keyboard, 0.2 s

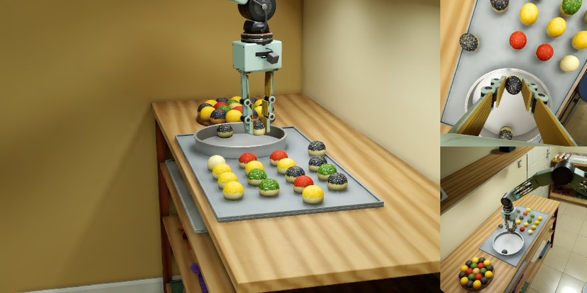R 95 529 2049, 0 100 -1, -90 -1 -44, 41. Base. Camera 630, -1 28 96, 100 2 0

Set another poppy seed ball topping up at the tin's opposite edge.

> w1 x1
